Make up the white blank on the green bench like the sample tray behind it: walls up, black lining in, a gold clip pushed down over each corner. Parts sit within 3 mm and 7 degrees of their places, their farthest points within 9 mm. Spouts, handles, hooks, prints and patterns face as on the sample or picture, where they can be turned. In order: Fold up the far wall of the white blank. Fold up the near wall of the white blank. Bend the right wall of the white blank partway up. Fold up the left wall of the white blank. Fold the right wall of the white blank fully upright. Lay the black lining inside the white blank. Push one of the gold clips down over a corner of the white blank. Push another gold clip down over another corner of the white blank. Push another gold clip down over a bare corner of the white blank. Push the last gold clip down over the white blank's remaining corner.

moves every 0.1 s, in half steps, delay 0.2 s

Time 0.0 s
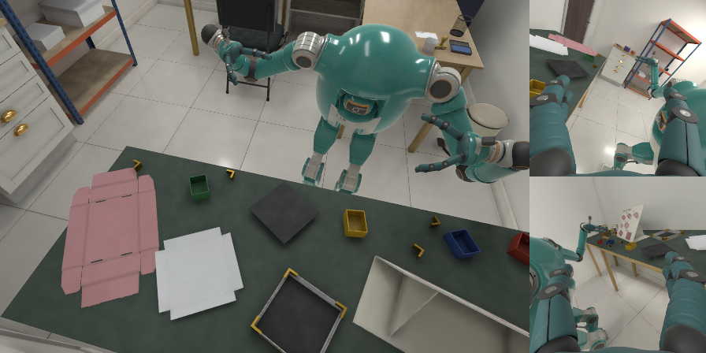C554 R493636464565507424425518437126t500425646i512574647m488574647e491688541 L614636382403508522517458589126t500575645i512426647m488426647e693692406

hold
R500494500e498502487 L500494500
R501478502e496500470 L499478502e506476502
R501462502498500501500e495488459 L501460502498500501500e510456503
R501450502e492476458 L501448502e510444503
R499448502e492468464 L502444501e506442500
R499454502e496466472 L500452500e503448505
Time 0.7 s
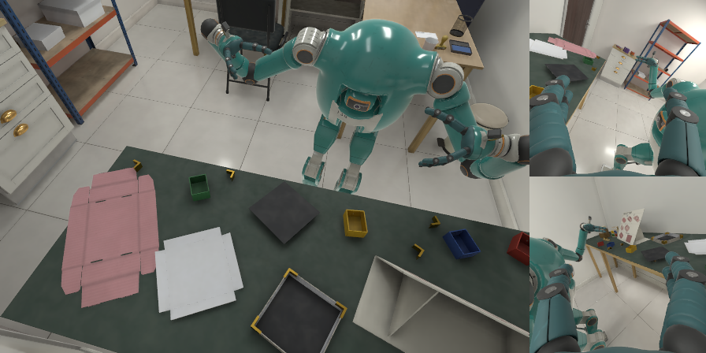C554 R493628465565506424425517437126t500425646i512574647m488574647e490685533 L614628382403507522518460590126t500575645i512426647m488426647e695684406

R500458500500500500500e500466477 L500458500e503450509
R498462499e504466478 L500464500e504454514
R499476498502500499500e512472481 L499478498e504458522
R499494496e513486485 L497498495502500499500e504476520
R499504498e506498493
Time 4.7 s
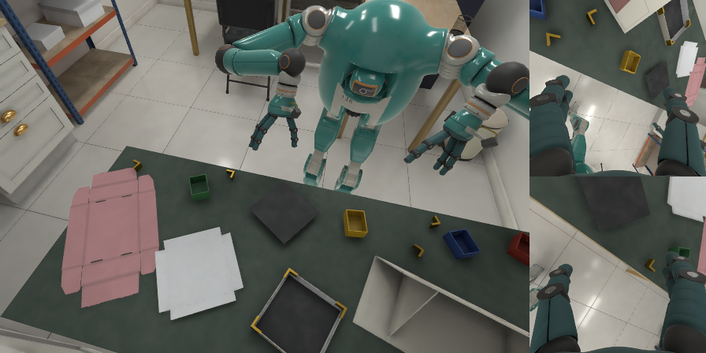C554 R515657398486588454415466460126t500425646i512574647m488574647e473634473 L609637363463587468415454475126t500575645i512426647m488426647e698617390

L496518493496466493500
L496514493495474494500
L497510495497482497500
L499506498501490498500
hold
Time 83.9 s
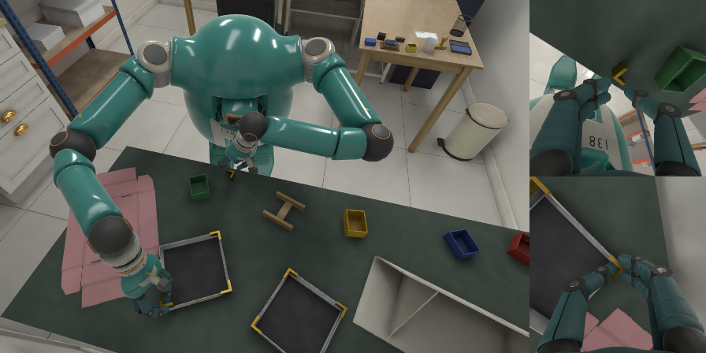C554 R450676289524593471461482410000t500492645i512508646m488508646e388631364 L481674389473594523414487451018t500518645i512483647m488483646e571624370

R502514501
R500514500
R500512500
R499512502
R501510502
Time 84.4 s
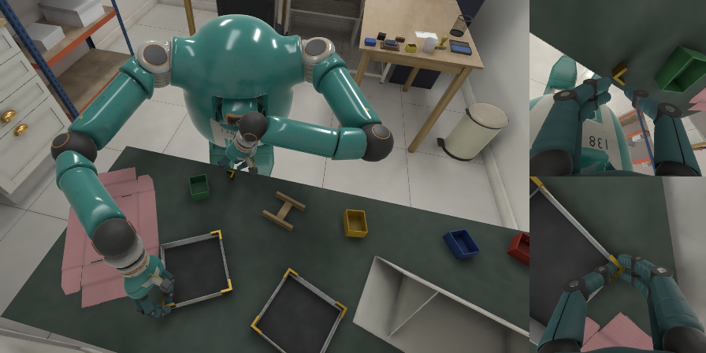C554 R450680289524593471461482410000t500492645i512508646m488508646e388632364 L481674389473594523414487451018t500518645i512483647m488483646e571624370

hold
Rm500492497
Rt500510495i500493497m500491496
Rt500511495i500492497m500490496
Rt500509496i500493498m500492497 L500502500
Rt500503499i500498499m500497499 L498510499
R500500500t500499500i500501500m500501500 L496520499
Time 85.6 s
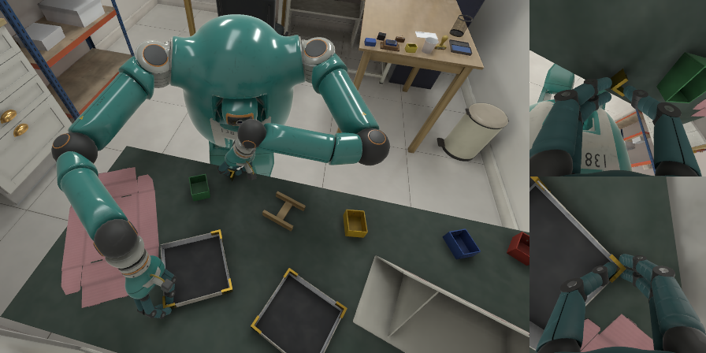C554 R450681290524593471461482410006t500488645i512511647m488512646e388633365 L480682389473594522414486451012t500515645i512486647m488485646e570629371

R500472500m500503500 L500504500t500495500i500505500m500504500
R500480500i500501500 Lt500495500i500505500m500505500
Lt500495500i500505500m500505500
R500500500 Lt500501500i500499500m500505500
L498500499t500498499i500501499m500501499
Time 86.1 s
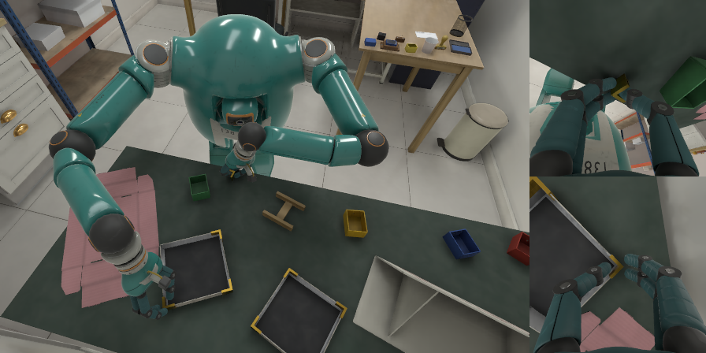C554 R450676289524593471461482410018t500482645i512517647m488517646e388630364 L480683389473594522414486451001t500509646i512490647m488491647e570630371

L498488499t500493497i500505498m500503498
L500472500t500488495i500509497m500506497
R500500500 L502454501t500486493i500511496m500509496
L500444500t500491496i500508497m500507497
L500452500
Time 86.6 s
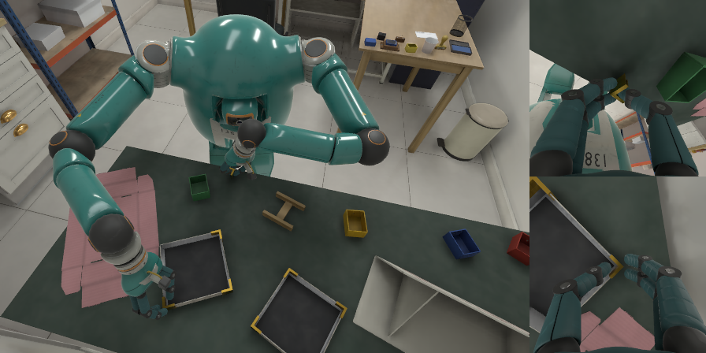C554 R450676289524593471461482410018t500482645i512517647m488517646e388630364 L480677388472594522414486451000t500507645i512491647m488492646e570627370

L500468500t500493497
L500484500
hold
hold
R486484506496500505500t500495500i500505500m500505500 L495496494498494499500e497486497
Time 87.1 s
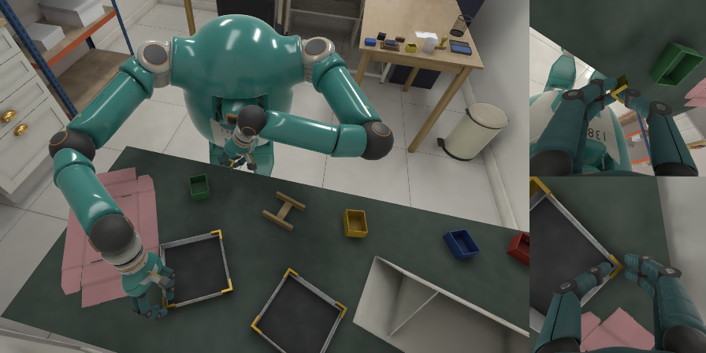C554 R450676289524593471461482410018t500482645i512517647m488517646e388630364 L480669388472594522414486451000t500507645i512491647m488492646e570622369

R467468511490502512500t500487500i500513500m500513500 L491492489492484498500
R445454517485504514500t500480500i500520500m500520500 L486488483488474497500
R433450522485504516500 L483488480487468496500
R426450524487504515500m500510500 L480488477486466498500
R424452525492504514500 L478488475487466500500
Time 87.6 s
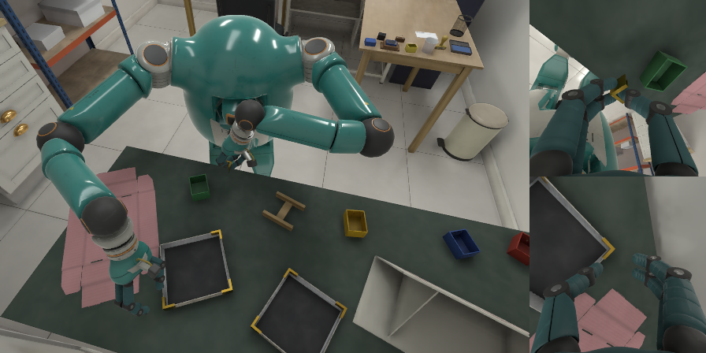C554 R439667292514591461461469413052t500464645i512534647m488534647e379625369 L477667385472595510423484438000t500507645i512491647m488492646e567617368

R419454526492504514500 L479488471489466503500
R419456526492502512500 L477488470491464503500
R419460526494502513500 L476490470491464503500
R424464525494504515500 L474490467492464506500
R438470519494504513500 L475492465493464508500
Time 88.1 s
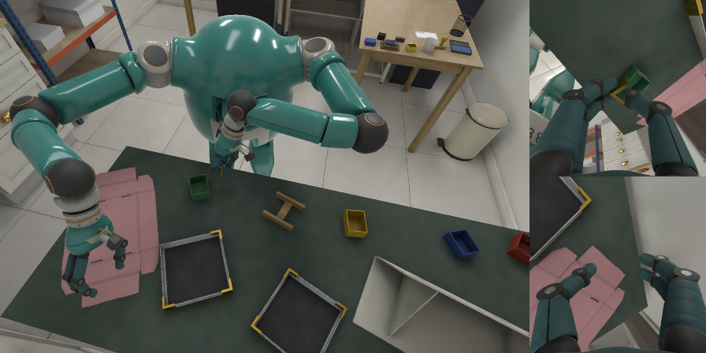C554 R416655299501588453463457418059t500461645i512538647m488538647e365616381 L471664376470595490448475418000t500507645i512491647m488492646e561612366

R459478513495502509500 L475494465495464509500
R479490506496500505500 L473494465500466508500
L471494462502464509500
L470496460501464511500
L470498460503466511500
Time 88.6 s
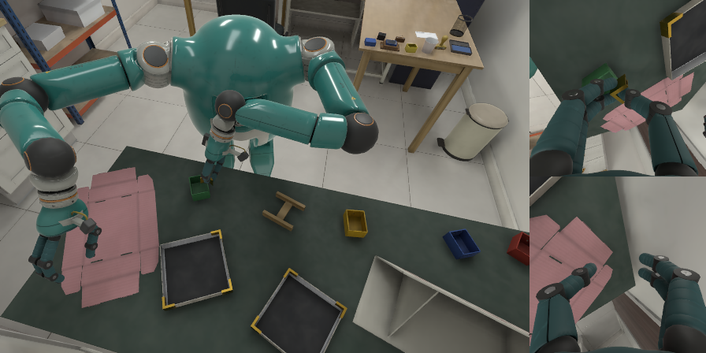C554 R406650302494586449465451420059t500461645i512538647m488538647e360611387 L464662366469592477481470406000t500507645i512491647m488492646e555613365

L471500462507466512500
L470502460507466512500
L470504462509466511500
L470504460510466509500e473504498
L470506460512466510500
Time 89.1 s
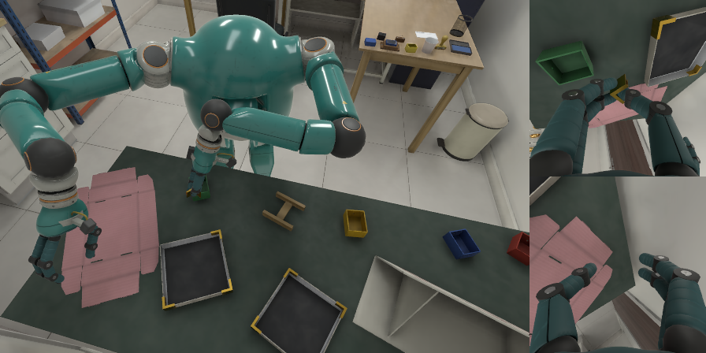C554 R406650302494586449465451420059t500461645i512538647m488538647e360611387 L456662354468590472516476404000t500507645i512491647m488492646e548616364

L471506462512468510500
L472508460512468508500
L471510462515466506500
L471512462515466506500
L473512463513468504500
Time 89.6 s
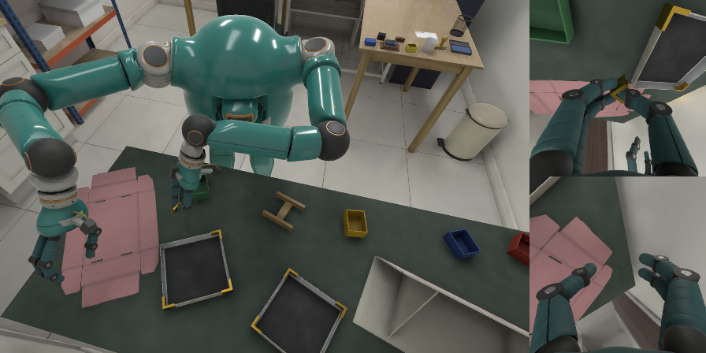C554 R406650302494586449465451420059t500461645i512538647m488538647e360611387 L448664343470592473547490412000t500507645i512491647m488492646e539618364

L475512465513468504500
L475514465513466504500
L475518465514466502500
L474518467512466501500
L476520470510466501500
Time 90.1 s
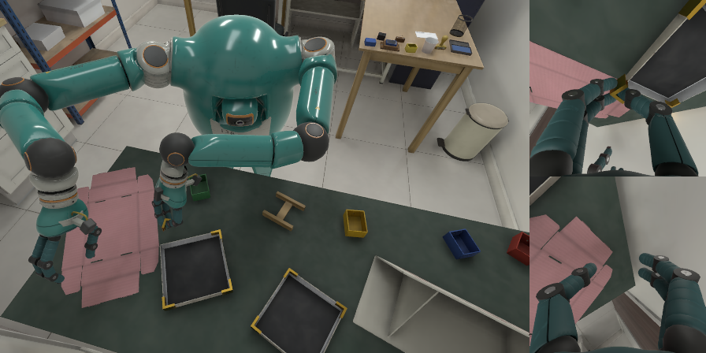C554 R406650302494586449465451420059t500461645i512538647m488538647e360611387 L441669334475594478573503431000t500507645i512491647m488492646e527620366

L477520472511466499500
L483516478509472498500
L488512484504482499500
L494506492500492500500
hold
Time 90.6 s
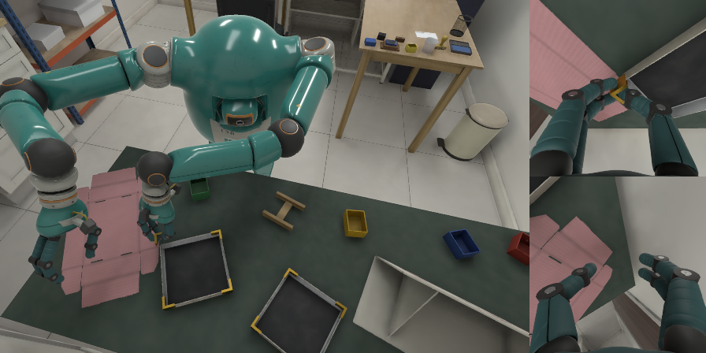C554 R406650302494586449465451420059t500461645i512538647m488538647e360611387 L436674327481596480589508454000t500507645i512491647m488492646e514621369

hold
L500500500500500500500
hold
L500500500
L501504498500502500500
L502508494501504498500
L502512494501504498500
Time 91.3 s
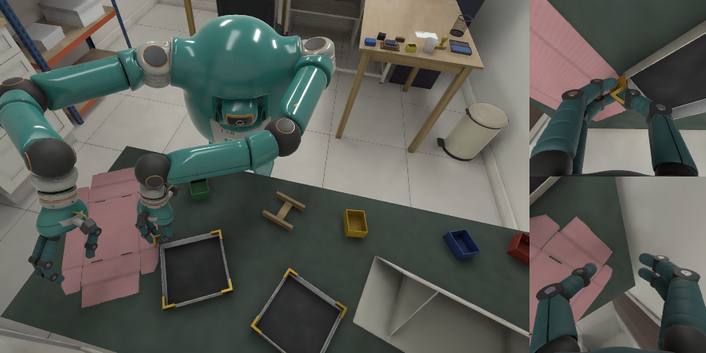C554 R406650302494586449465451420059t500461645i512538647m488538647e360611387 L436674327482596480589508455000t500507645i512491647m488492646e514621370

L502510494500504500500
L504510495
L503510497
L506508495
L510504495
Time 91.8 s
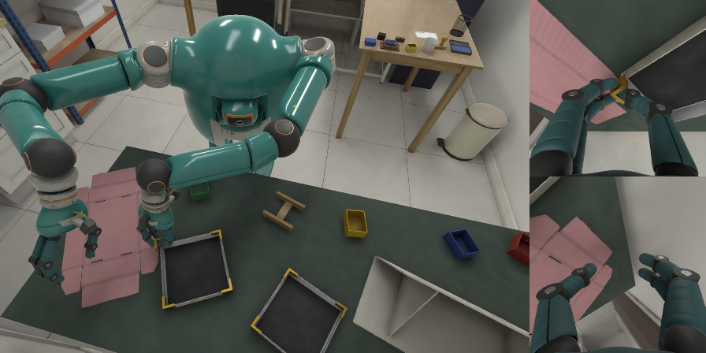C554 R406650302494586449465451420059t500461645i512538647m488538647e360611387 L436677325481596481588507452000t500507645i512491647m488492646e514622370

L512502493
L512502495
L507504496
L503508497
L501514498
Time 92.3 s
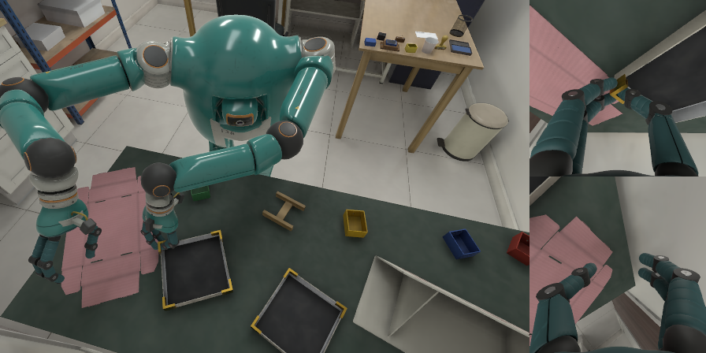C554 R406650302494586449465451420059t500461645i512538647m488538647e360611387 L439678324481596481588507452000t500507645i512491647m488492646e516623369

L500516500
L500514500
L502512501
L502512501
L502510499
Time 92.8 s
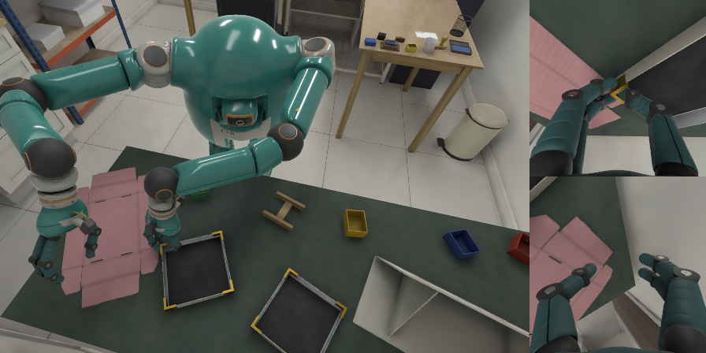C554 R406650302494586449465451420059t500461645i512538647m488538647e360611387 L439681324482596481588507452000t500507645i512491647m488492646e516625369

Li500509496m500508496
L501506498501500498500t500492497i500510496m500509496
Lt500491496i500511495m500510495
Lt500490496m500511496
Lt500493497i500508497m500508497
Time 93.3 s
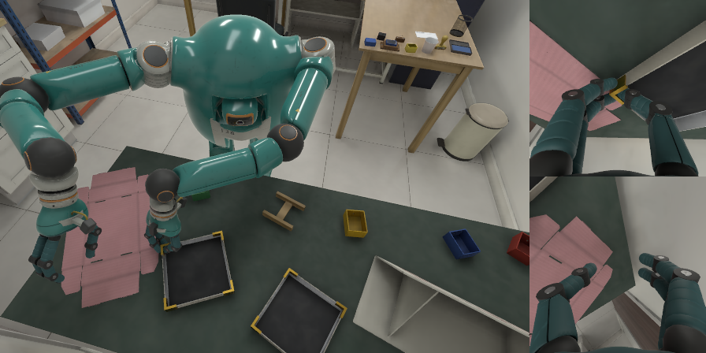C554 R406650302494586449465451420059t500461645i512538647m488538647e360612387 L439682324482596481587507452000t500507645i512492646m488492646e516625369

L502504499t500498499i500503499m500503499
Lt500501500i500499500m500499500
L501502498t500502500i500498500m500498500
Lt500504500i500497500m500497500
L500498500t500505500i500496500m500496500
L500490500t500510500i500492500m500492500
L500478500i500492500m500492500
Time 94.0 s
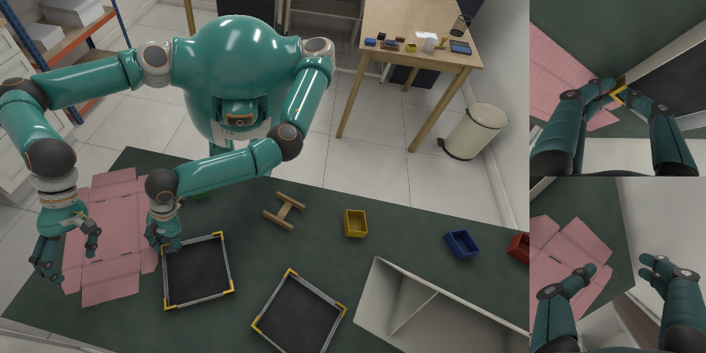C554 R406650302494586449465451420059t500461645i512538647m488538647e360612387 L439682324482596481588507452005t500510645i512488646m488488646e516625369

L501468502i500496500m500495500
L504464507498500501500t500510500i500491500m500490500
L509460517497500503500t500517500i500484500m500483500
L516450530497500503500t500519500i500482500m500482500
L522440540494500505500i500487500
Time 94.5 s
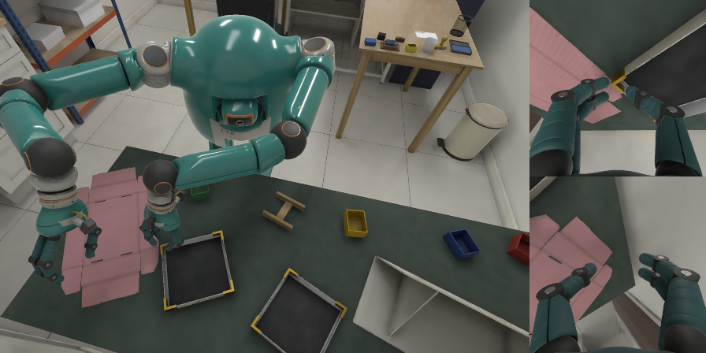C554 R406650302494586449465451420059t500461645i512538647m488538647e360611387 L440673326481596479587507452034t500526645i512475647m488475646e519621368

L524438547494500505500t500507500
L527440550494500505500
L527442550494500505500
L527446550494500505500
L521458542496502505500
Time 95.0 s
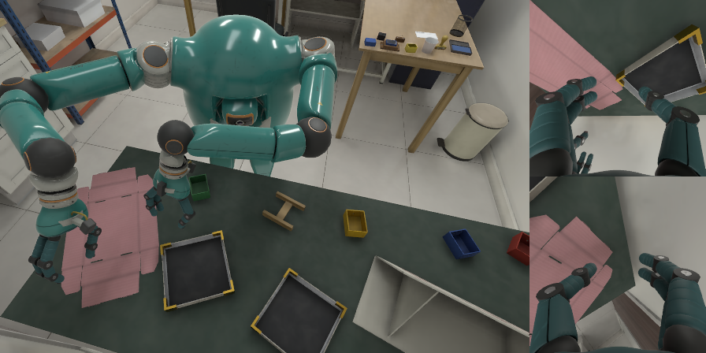C554 R406650302494586449465451420059t500461645i512538647m488538647e360611387 L447657338477593473587508452059t500539645i512463647m488462646e533615365

L514472529499500504500
L506488514499500502500
hold
hold
L500500500
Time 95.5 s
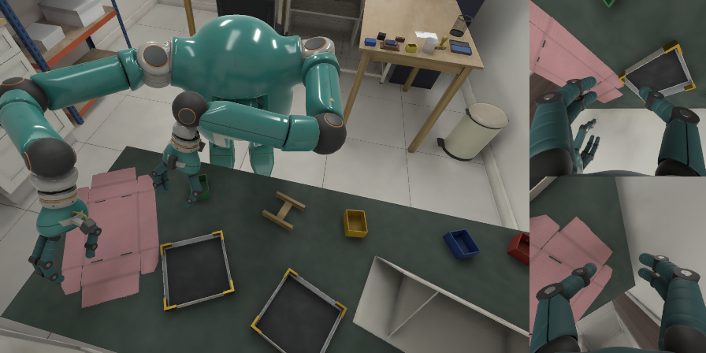C554 R406650302494586449465451420059t500461645i512538647m488538647e360611387 L450650345474592471587509451059t500539645i512463647m488462646e538612364

hold
hold
hold
hold
hold
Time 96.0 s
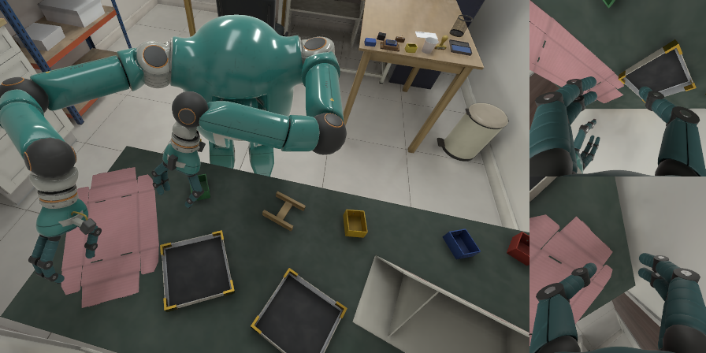C554 R406650302494586449465451420059t500461645i512538647m488538647e360611387 L450650345474592471587510451059t500539645i512463647m488462646e538612364

hold
hold
hold
hold
hold
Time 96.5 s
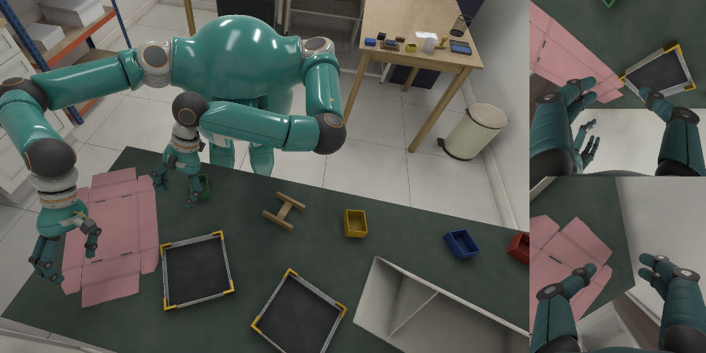C554 R406650302494586449465451420059t500461645i512538647m488538647e360611387 L450650345474592471587510451059t500539645i512463647m488462646e538612364

done
